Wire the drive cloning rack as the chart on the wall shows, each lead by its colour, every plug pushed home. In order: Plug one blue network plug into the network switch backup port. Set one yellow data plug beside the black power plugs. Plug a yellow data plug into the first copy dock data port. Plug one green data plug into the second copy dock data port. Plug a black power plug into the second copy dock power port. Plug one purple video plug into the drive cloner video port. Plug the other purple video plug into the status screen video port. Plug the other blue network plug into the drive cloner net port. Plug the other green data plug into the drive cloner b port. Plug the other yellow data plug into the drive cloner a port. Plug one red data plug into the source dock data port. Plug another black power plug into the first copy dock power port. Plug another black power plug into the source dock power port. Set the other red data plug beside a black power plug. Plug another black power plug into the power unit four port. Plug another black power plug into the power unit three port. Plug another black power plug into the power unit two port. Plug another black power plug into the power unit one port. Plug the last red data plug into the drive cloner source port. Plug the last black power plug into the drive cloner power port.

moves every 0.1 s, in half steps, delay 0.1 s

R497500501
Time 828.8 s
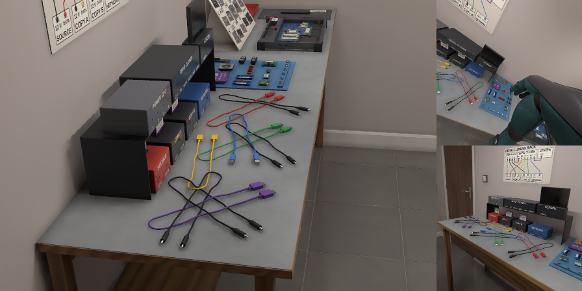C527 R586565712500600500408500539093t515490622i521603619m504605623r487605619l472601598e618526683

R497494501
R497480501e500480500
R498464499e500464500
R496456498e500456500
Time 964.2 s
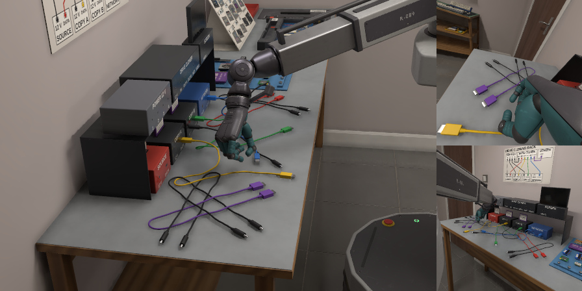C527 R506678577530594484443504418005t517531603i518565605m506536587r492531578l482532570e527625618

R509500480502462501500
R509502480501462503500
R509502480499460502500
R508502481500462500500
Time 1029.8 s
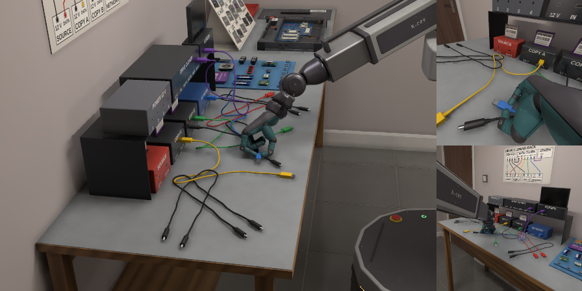C527 R515692605503587451400504502000t521532607i519554604m507531572r492528566l483531558e563639639

R492466511500510500500t499520484i505479481m500501499r499501498l501500500
R490456522500520500500
R487456532500528500500
R484458539500532500500
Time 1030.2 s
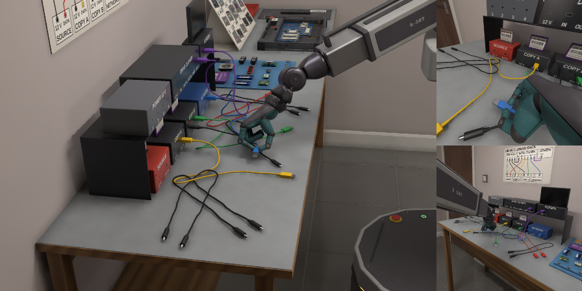C527 R513686606499587451401505509000t520533607i519554604m507532570r492529564l483531557e564633638

R482458542500536500500
R478456545500538500500
R478456545502540501500
R478454545502540501500
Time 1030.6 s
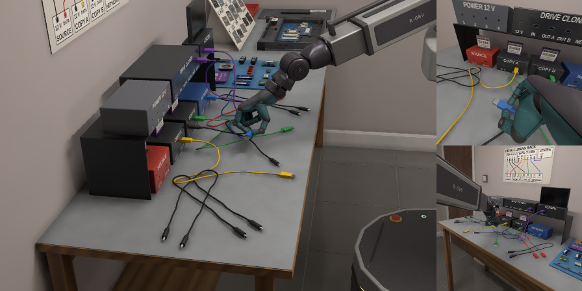C527 R510678613489587452405505530000t520533607i520554604m507533570r492529564l483531557e566626639

R478454545500540500500
R478456545500540500500
R478456545502540501500
R479454543502540501500
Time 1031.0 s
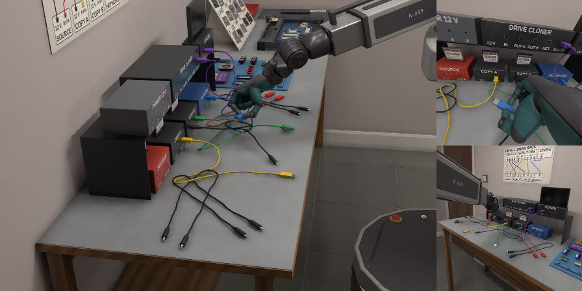C527 R505668622476587457417505556000t520533607i520554604m507533570r492529564l483531557e565618638

R479456543500540500500
R479456543500540500500
R478456545500540500500
R478454545500540500500
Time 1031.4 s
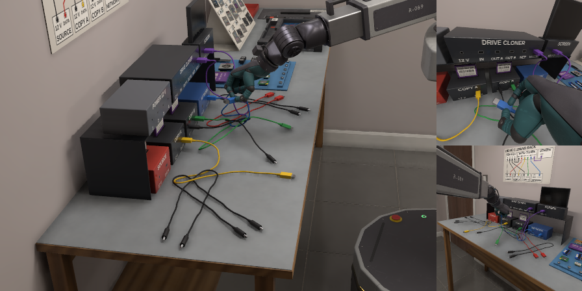C527 R500659631465587465436505577000t520533607i520554604m507533570r492529564l483531557e561610637

R477456542500540500500
R477456542502540501500
R477456542500540500500
R479456543501540498500
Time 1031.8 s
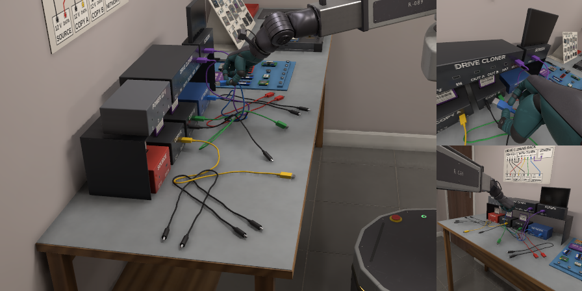C527 R495648641455586478464505593000t520533607i520554604m507533570r492529564l483531557e554603635

R478456545501540498500
R478456545500538500500
R477456542500538500500
R477460542500538500500
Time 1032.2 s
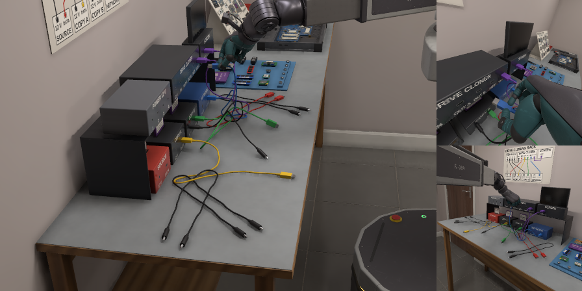C527 R491640650451587490488505599000t520533607i520554604m507533570r492529564l483531557e545595635

R474476540500538500500
R472500539500534500500
R474530527501522498500
R481552515
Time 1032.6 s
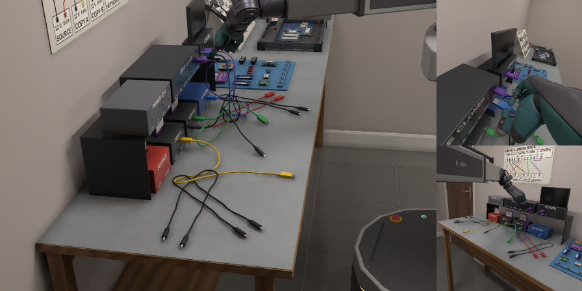C527 R485634659450586504518506598000t520533607i520554604m507533570r492529564l483531557e532591636

R487552507
R491538504
R496520503
hold
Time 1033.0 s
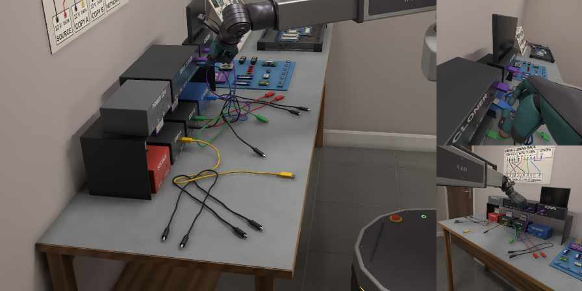C527 R482644661451587506521505598000t520533607i520554604m507533570r492529564l483531557e528599636

hold
R499500502
hold
hold
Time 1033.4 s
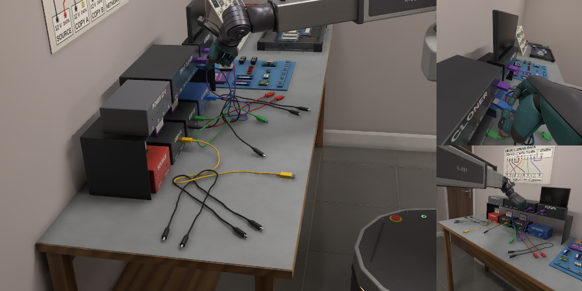C527 R482645661451587506521505598000t520533607i520554604m507533570r492529564l483531557e528600636

hold
R497496505496494498500
R494494508493488496500
R493494510491486495500
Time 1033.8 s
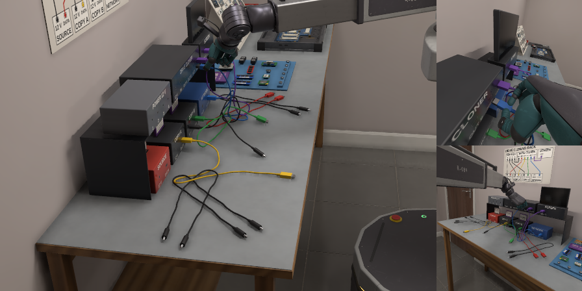C527 R481644661451587505520506598000t520533607i520554604m507533570r492529564l483531557e528599637

R493496510491486495500
R492498507
R493500505
R491500504
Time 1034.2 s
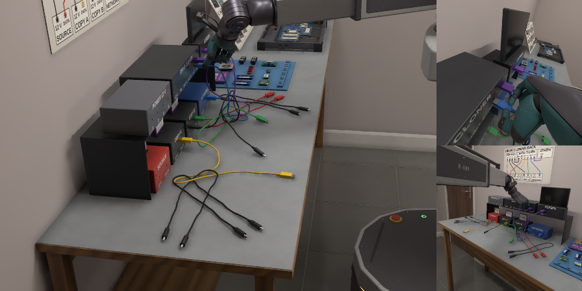C527 R480644662454589496512510599000t520533607i520554604m507533570r492529564l483531557e528597642

R491500504
R493498505
R495500504
hold
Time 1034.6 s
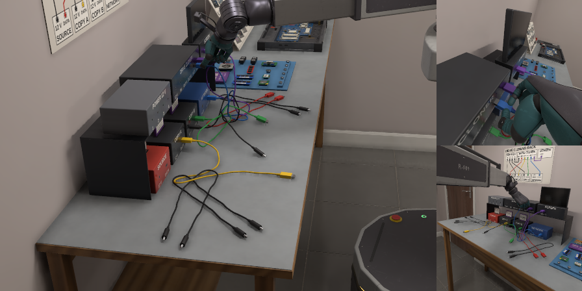C527 R478644663454588496512510599000t520533607i520554604m507533570r492529564l483531557e526597642

hold
hold
hold
hold
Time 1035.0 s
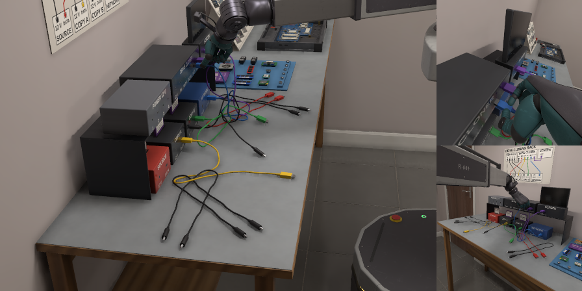C527 R478644663453588496512510599000t520533607i520554604m507533570r492529564l483531557e526597642

hold
hold
R494500503
R488500505
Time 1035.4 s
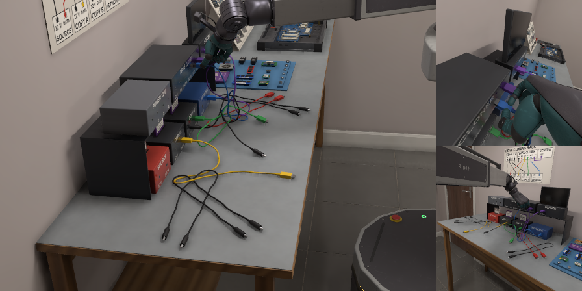C527 R478644663453588496512510599000t520533607i520554604m507533570r492529564l483531557e526597642

R484500505
R484500505
R484502505
R482504504
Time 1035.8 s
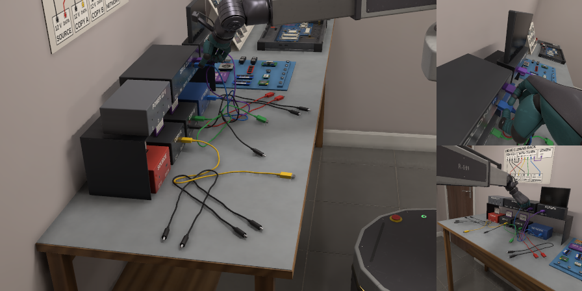C527 R477643663453588496512510599000t519533607i519555604m507533570r492529564l483531557e524597642

R479504505
R480502503t501520483i505479482
hold
hold
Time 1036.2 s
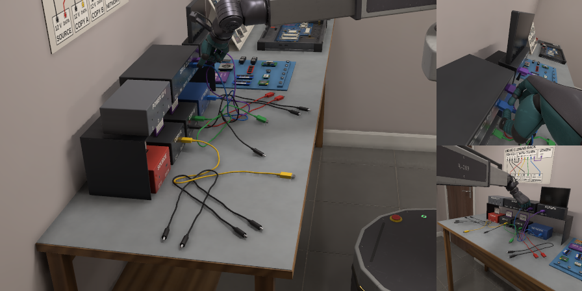C527 R475643663453588496512510599000t518533607i519555604m507533570r492529564l483531557e523597642

R492504502
R500504500
R502502501
R499502502
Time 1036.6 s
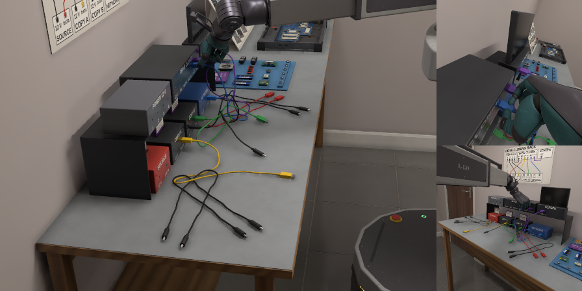C527 R476644663453588496512510599000t518534607i519555604m507533570r492529564l483531557e523597642

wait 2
Rt500511494i502487492r500500499l501500500
Rt499500500i499500500r500500501l501500500
Rt500499500i500501500r499500500l500500501
Rt500499499r499500500l500500501
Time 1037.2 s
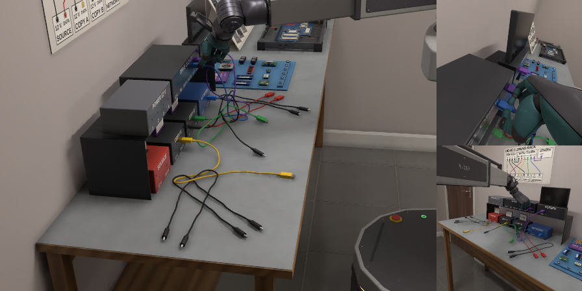C527 R476643663453588496512510599000t519533608i520556605m507533570r492529565l483531556e524597642

Rt500499499i500500499r500500499l500500501
Ri500501500l501500500
Rt500495500i499504501m500500501r501500500
Rt499492498i498510502m500502505r500500503l500501504
Ri498510501m500501510r499501509l500500505
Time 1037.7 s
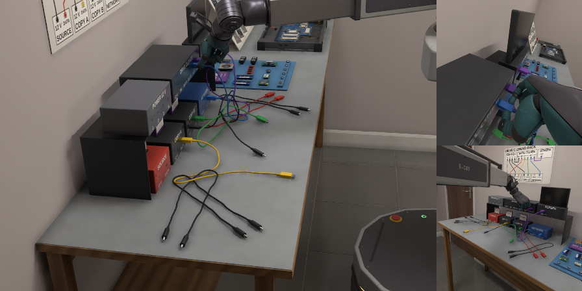C527 R476644663453588496512510599000t518531607i519559605m507533570r492529565l483531557e524597642

Rt499499498i499506500m500500510l499501510
Rt500503499i500504500m500502509r499501506l500500505
Rt500505499r500502505l500502507
R504494502m499503505r500501503l500501502
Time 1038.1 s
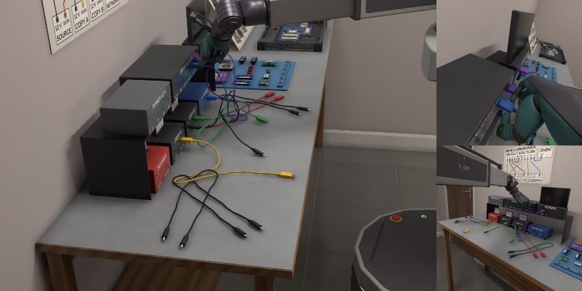C527 R476644663454588496512510599009t517526605i518566605m507534581r491530574l482531565e523597642

R513484498r500501503l500501502
R529476493498498499500i499501500l500500502
R547470489500496500500i500499500m500500502l500500504
R553476490500486500500i500498500l500500503
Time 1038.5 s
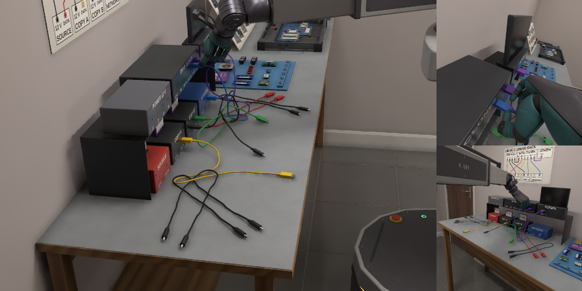C527 R479641662454589496511510599008t518529604i518568605m506536585r491531577l482532568e527594641

R548490494500474500500
R538500502501464498500
R526504507501462498500
R520504509501460498500
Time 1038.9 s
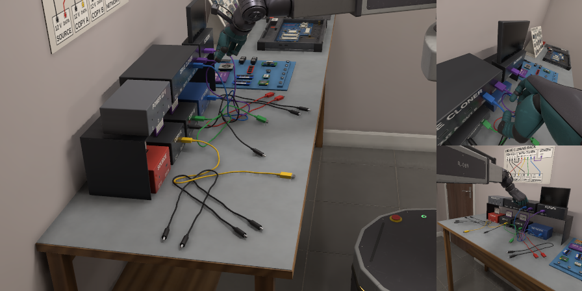C527 R489638660455589489494510599007t518529604i518566605m506536587r491531578l482532570e540592644

R518506509500460500500
R518504509500460500500
R519504510500460500500
R519504510500460500500
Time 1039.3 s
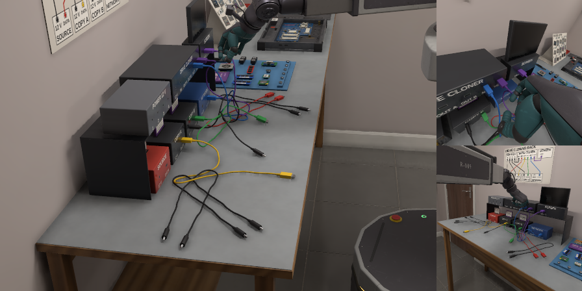C527 R493639661461589477466509594007t518529604i518566605m506536587r491531578l482532570e550593652

R519504508500460500500
R518504509501460498500
R518504509501460498500
R518504509500460500500
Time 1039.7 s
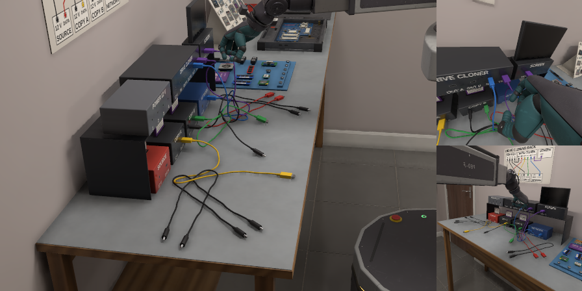C527 R497640662470590468440509580007t518529604i518566605m506536587r491531578l482532570e557594660

R518502509502460501500
R519504508502458501500
R518504509500458500500
R518504509500460500500
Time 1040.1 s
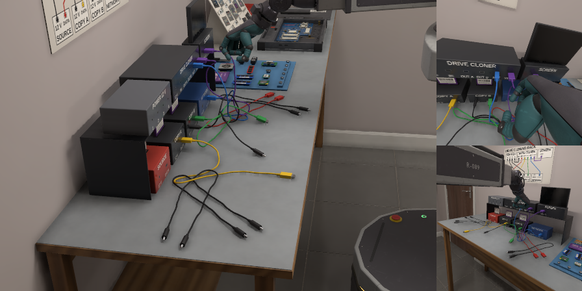C527 R502641663480590462420507559007t518529604i518566605m506536587r491531578l482532570e561594669

R518504509502460501500
R518504509502460501500
R517504507500460500500
R517504507500460500500
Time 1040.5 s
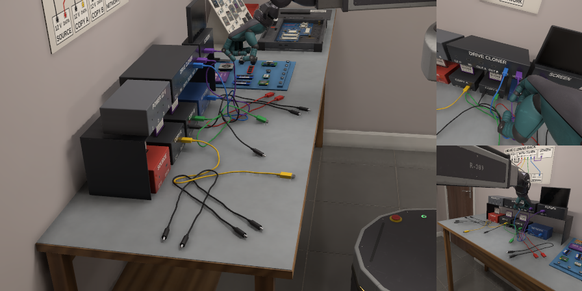C527 R506642664492591459406506533007t518529604i518566605m506536587r491531578l482532570e562595677

R518504509502458501500
R518506509502458501500
R518506509500460500500
R517504507500460500500
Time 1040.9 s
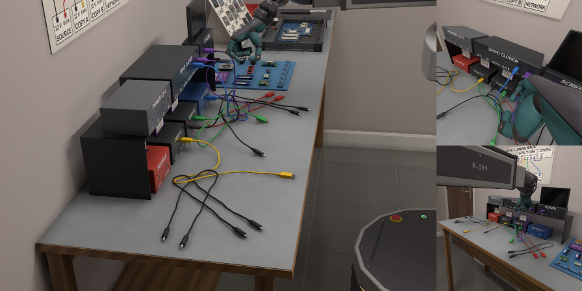C527 R510643665504591459400506504007t518529604i518566605m506536587r491531578l482532570e561596685

R517504507502460501500
R516504509502460501500
R516504509500460500500
R518504509500460500500
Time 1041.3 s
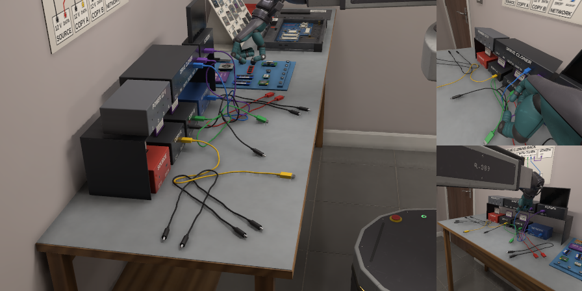C527 R514644667514592463403505475007t518529604i518566605m506536587r491531578l482532570e558597691

R519504508502460501500
R517508507502460501500
R515518506500460500500
R511544506500462500500
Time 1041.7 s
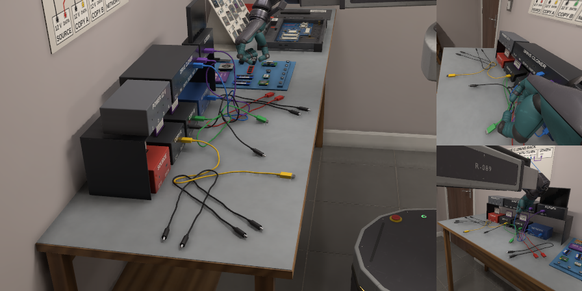C527 R518645668523592470415505448007t518529604i518566605m506536587r491531578l482532570e553598695

R506576506500464500500
R503600504500470500500
R500608504500474500500
R499604502502480501500
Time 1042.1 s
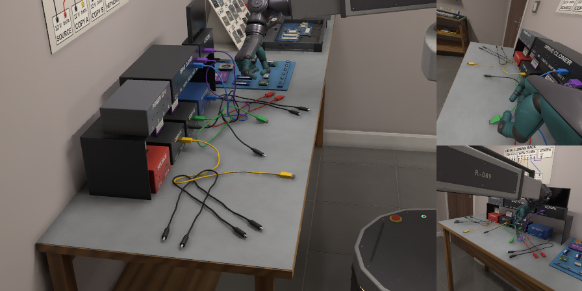C527 R520657669529593476429505430007t518529604i518566605m506536587r491531578l482532570e546610698

R497590501502484501500
R499574502500490500500
R498556504500494500500
R500536504
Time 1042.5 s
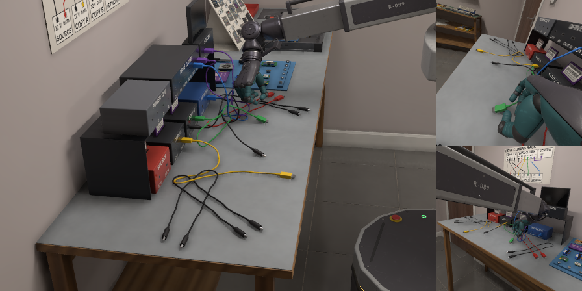C527 R520680669533593481440505420007t518529604i518566605m506536587r491531578l482532570e541626698

R499514502
hold
hold
hold
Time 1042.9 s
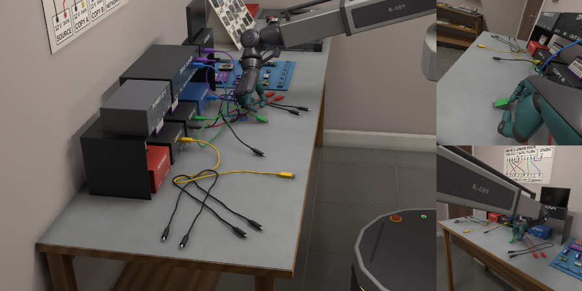C527 R520684669533593482441505419007t518529604i518566605m506536587r491531578l482532570e541631698

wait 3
R503502495498498499500t500496500i499504500
R504506488496496495500t500494501i499506500
R503510481495494493500t499495500i499505500
R502512479494494490500
